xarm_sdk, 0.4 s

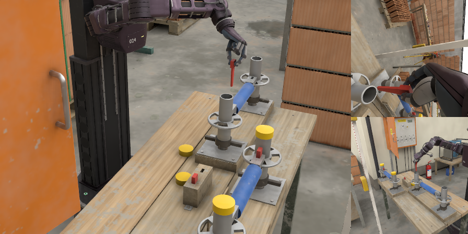R 648 -102 1098, 13 -53 -84, 97 23 0, 9, tips 13 28 105, 20 49 105, 5 49 106, -9 35 47, -18 35 43. Base. Camera 1423 -1482 1744, -52 70 -48, 80 60 1
arm.set_servo_cartesian([648.2, -102.4, 1097.9, 179.9, 33.0, 103.4])
arm.set_gripper_position(90)
arm.move_thumb(12.9, 28.0, 104.7)
arm.move_index(20.1, 49.4, 105.3)
arm.move_middle(5.2, 48.9, 105.6)
arm.move_ring(-8.8, 35.0, 47.0)
arm.move_little(-18.5, 35.4, 42.8)
base.move(0.0, 0.0, 0.0)

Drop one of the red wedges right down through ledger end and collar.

arm.set_servo_cartesian([631.4, -78.6, 1039.1, 180.5, 33.2, 103.7])
arm.set_gripper_position(0)
arm.move_thumb(13.6, 40.1, 100.8)
arm.move_index(19.1, 43.7, 103.4)
arm.move_middle(4.7, 42.2, 102.5)
arm.move_ring(-9.0, 35.2, 46.8)
arm.move_little(-18.1, 35.5, 42.9)
base.move(-0.1, -0.2, 0.0)
